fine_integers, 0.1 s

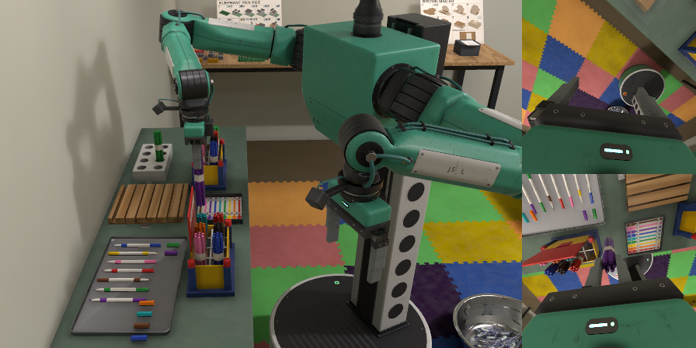R 510 -59 249, -1 -1 -100, -41 -91 1, 25. L 437 516 321, 0 0 -100, 0 -100 0, 110. Base. Camera 879 1067 850, -39 -79 -48, -90 44 0
50964,-5881,24863,30665,-6519,-81,2542,43655,51610,32053,31401,-16,-31,11000,0,0,0

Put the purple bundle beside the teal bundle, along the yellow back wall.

51902,-1221,25048,30716,-6453,16,42,43633,51609,32035,31390,-16,-28,11000,10,11,3
